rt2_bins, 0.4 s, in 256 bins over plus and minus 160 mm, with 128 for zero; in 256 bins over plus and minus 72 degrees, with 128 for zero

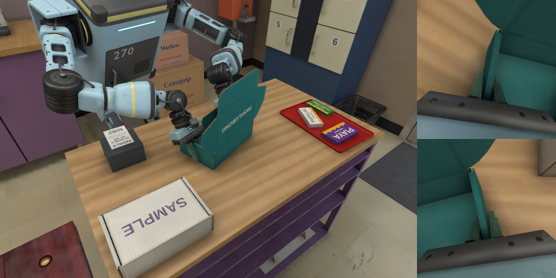R 606 -128 24, 47 1 -88, 2 -100 0, 14. L 593 104 35, 47 0 -88, 4 -100 2, 16. Base. Camera 1073 -582 624, -53 57 -63, 74 67 0

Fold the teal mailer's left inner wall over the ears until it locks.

0 128 128 128 128 128 128 224 128 123 123 128 128 128 183 128 128 128
